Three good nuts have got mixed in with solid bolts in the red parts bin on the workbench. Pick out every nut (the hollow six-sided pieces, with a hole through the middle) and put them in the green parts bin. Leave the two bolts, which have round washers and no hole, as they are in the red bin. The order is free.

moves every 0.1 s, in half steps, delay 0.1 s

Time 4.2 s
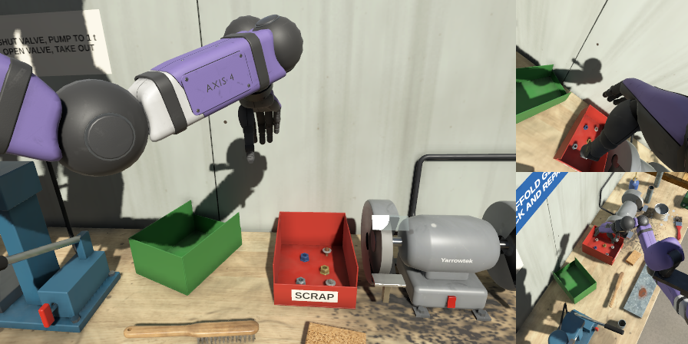C522 R495553418499600500512500599093t515490622i521603619m504605623r487605619l472601598e458520335

hold
Rm500499500
Ri498500500m500485501r500493502l500498501
Ri496500500m500461494r500464501l501481507
Ri495500500m501443477r501442485l504457503
Rm502451466r503441464l509441481
Rm502472471r504464462l509454467
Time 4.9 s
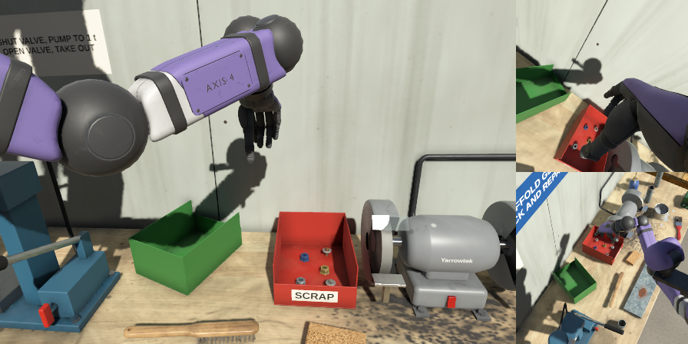C522 R495553418499600500512500599074t515490622i517603619m505554610r487556614l474568605e458520335

Rm501490485r503486474l506477471
Rm501497494r501496489l503494489
Rt500501500i500499500m500499498r500499494l502498495
R511494507502504499500t500509500i499492502l501499497
R528484515504510499500t500512500i499490503
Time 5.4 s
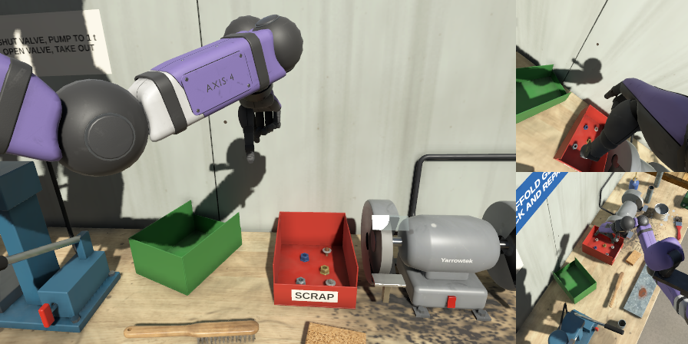C522 R495553418499600500512500599063t515491622i516602619m506536587r491532579l481533572e458520335

R551472523506520498500t500511500
R569464526506526498500t500511500i500493502
R582460523507530496500t500511500i500490502
R589458516506534495500t500510500i500489501
R592460507505536496500t500507500i500488501
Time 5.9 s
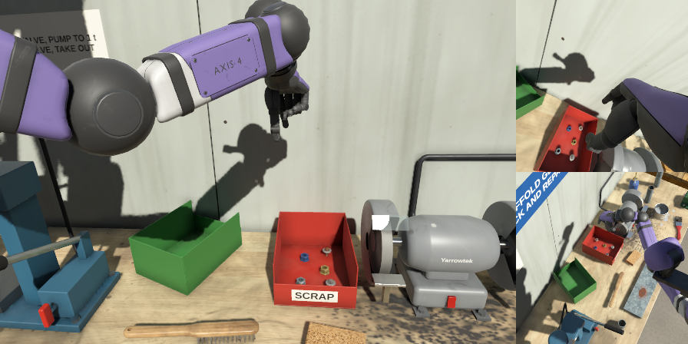C522 R512544424502600505533494594037t515510622i515587623m506536587r491532578l481532571e460515336

R592460498503538497500t500505500i500488500
R586466488502536499500t500504500i500495500
R573472481502532499500t500504500i500497500
R559478480502526499500t500506500i500497500
R544486481500522500500t500500499i500493499m500500499r500499499l501500499
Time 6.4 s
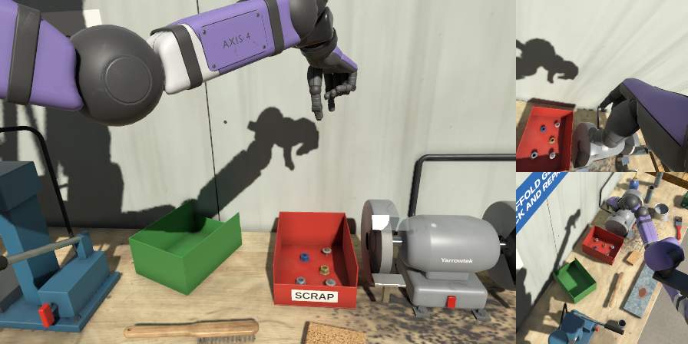C522 R534535422504600506560493580022t515518622i515575623m506536587r491532578l481532571e463507338

R528490487497514500500t501512497i502481497m500499496r500499496l502500497
R510496494499506498500t500503500i500501500m500501500r500499500l501500500
Rt501510498i501495499m500500499r500500499l501500500
Rt500498501i499507501m500501502r500500501l500500502
Rt499497501i499506501
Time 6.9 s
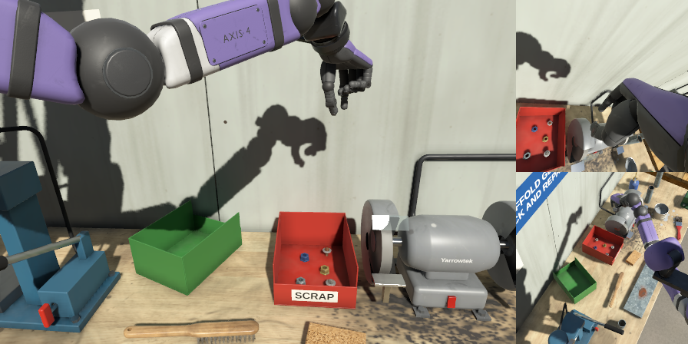C522 R539534420505600505567493574008t516528621i516565622m506536585r491531577l482532569e463506339

Rr500500501
hold
R500504500t500499500
R500512500e501510502
R500522500e501520502
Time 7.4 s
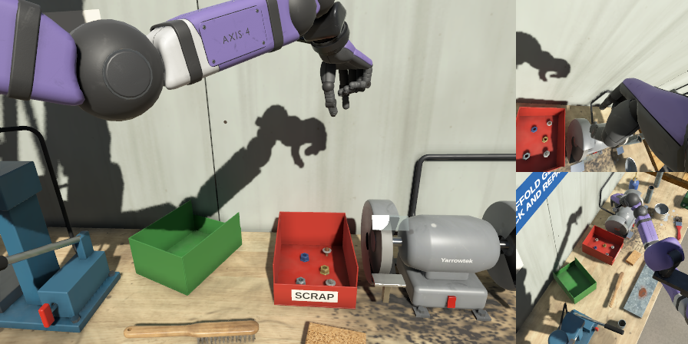C522 R539534420505600505567493574016t515523622i515572623m506537587r491531578l481532571e463506339

R500530500e501530502
R500534500e501536502
R500542500e500540500
R500550500e497542500
R500544500e500538500
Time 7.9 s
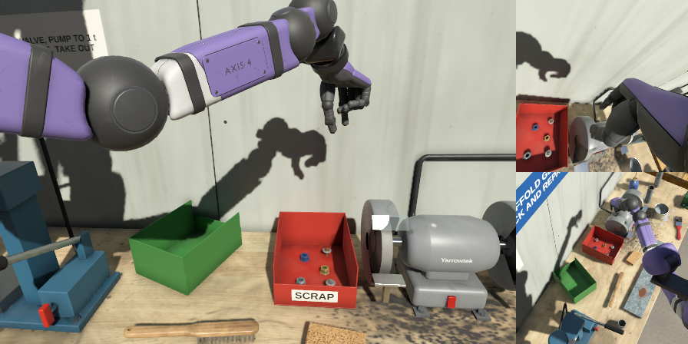C522 R539544420505600505567493574016t515523622i515572623m506537587r491531578l481532571e463515339

R500538500e500536500
R500532500e501534502
R500534500e500534500
R500532500e501534502
R500534500e501536502
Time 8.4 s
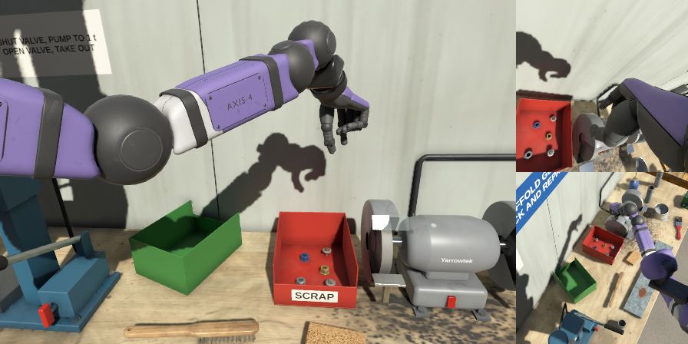C522 R539554420505600505567493574016t515523622i515572623m506537587r491531578l481532571e462524339

R500538500e500538500
R500536500e500536500
R500536500e500536500
R500536500e500536500
R500536500e500534500
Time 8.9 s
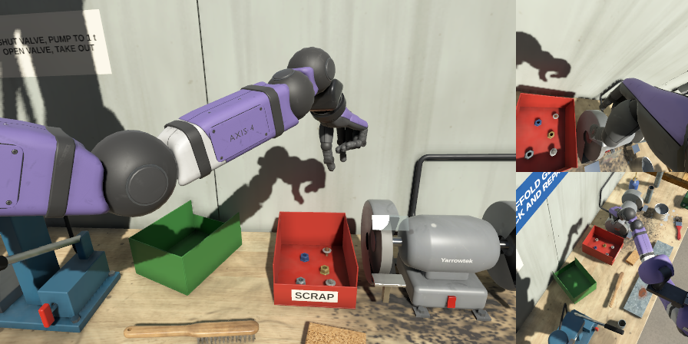C522 R539564420505600505567493574016t515523622i515572623m506537587r491531578l481532571e462534339

R500534500e500534500
R500534500e501534502
R500536500e500536500
R500534500e501536502
R500538500e500538500
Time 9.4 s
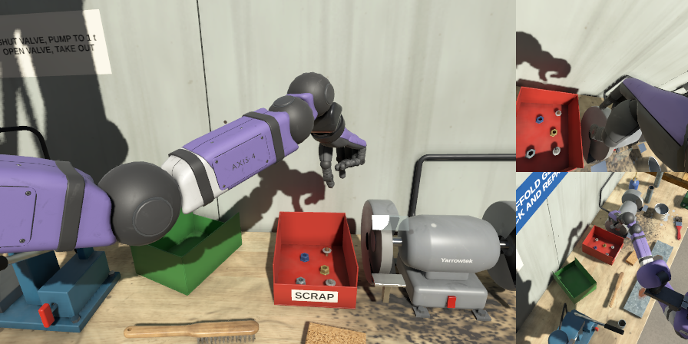C522 R539574420505600505567493574016t515523622i515572623m506537587r491531578l481532571e462544339

R500536500e500536500
R500536500e500536500
R500536500e501536502
R500538500e500538500
R500536500e500536500
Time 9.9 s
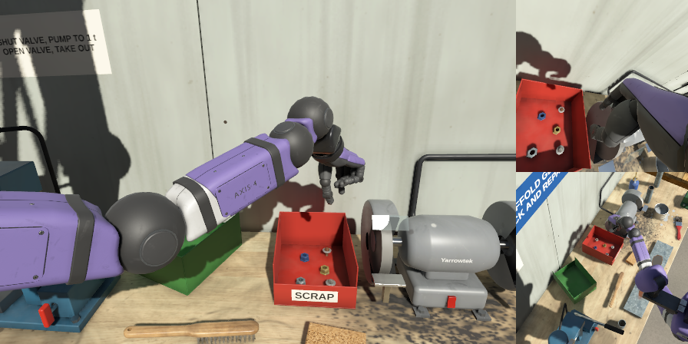C522 R539584420505600505567493574016t515523622i515572623m506537587r491531578l481532571e462554339

R500534500e500536500
R500536500e500536500
R500536500e500536500
R500536500e500536500
R500536500e501536502
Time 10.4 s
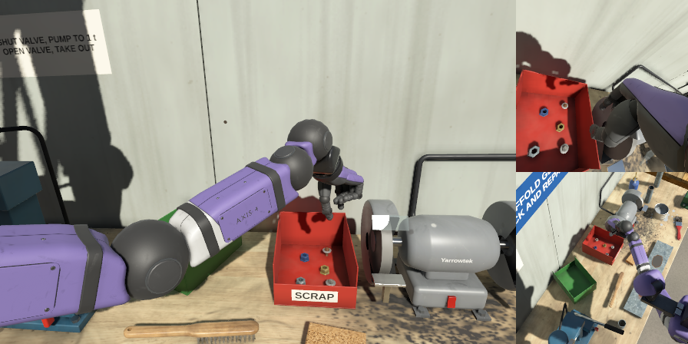C522 R539593420505600505567493574016t515523622i515572623m506537587r491531578l481532571e462563339

R500536500e500536500
R500536500e500536500
R500536500e500536500
R500536500e500536500
R500532500e501534502
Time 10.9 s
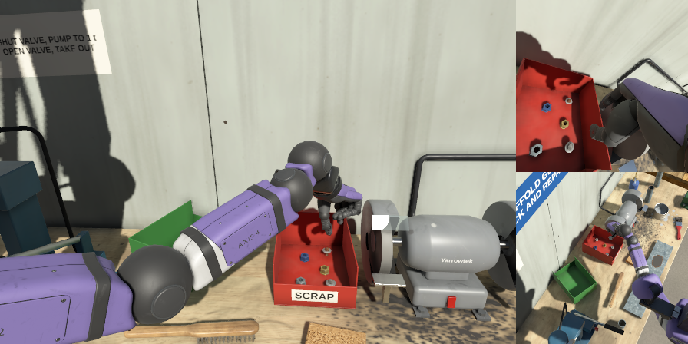C522 R539603420505600505567493574016t515523622i515572623m506537587r491531578l481532571e462573339

R500528500e503532500
R500520500e503526500
R500512500e503516500
hold
hold
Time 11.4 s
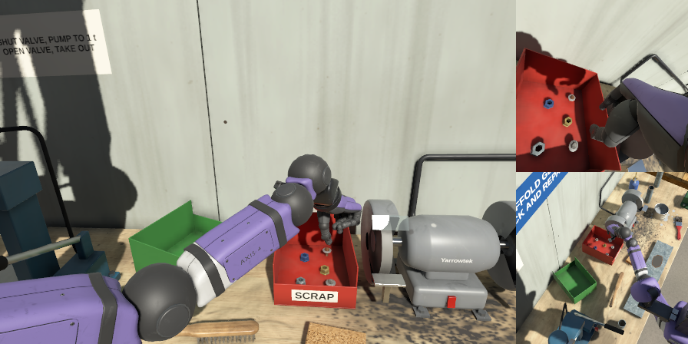C522 R539609420505600505567493574016t515523622i515572623m506537587r491531578l481532571e463581339

hold
hold
hold
R498506504500508500500
R495512507503516500500
R490522513506524500500
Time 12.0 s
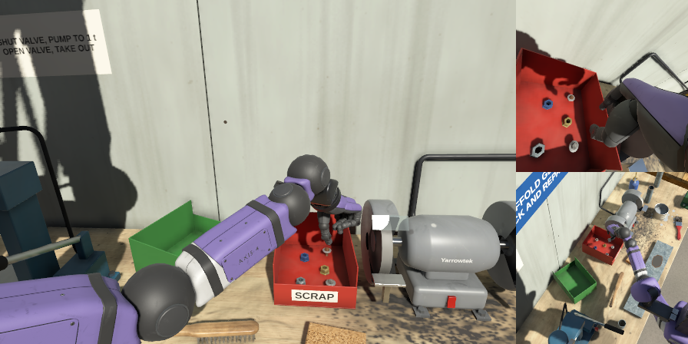C522 R539609421505600505569493572016t515523622i515572623m506537587r491531578l481532571e462581340

R490528513506530500500
R487534516506534500500
R487540516506534500500
R488548513503532500500
R491548511503528500500
